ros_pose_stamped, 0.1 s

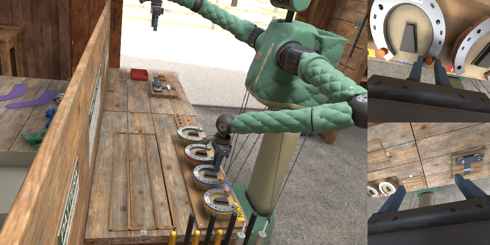R 755 -268 1370, 0 0 -100, 0 -100 0, 110. L 510 509 933, 0 0 -100, -2 -100 0, 26. Base. Camera 977 1530 1664, -24 -86 -44, -97 19 15
right_pose: {position: {x: 0.7554, y: -0.2684, z: 1.3703}, orientation: {x: 1.000, y: 0.000, z: -0.001, w: 0.001}}
right_gripper: {position: 0.1100}
left_pose: {position: {x: 0.5100, y: 0.5095, z: 0.9333}, orientation: {x: 1.000, y: -0.010, z: 0.002, w: 0.000}}
left_gripper: {position: 0.0258}
base: {forward: 0.0000, left: 0.0000, turn_left: 0.000}

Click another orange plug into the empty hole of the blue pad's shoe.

right_pose: {position: {x: 0.7553, y: -0.2683, z: 1.3703}, orientation: {x: 1.000, y: 0.000, z: -0.001, w: 0.001}}
left_pose: {position: {x: 0.5102, y: 0.5092, z: 0.9335}, orientation: {x: 1.000, y: -0.006, z: 0.001, w: 0.001}}
left_gripper: {position: 0.0000}
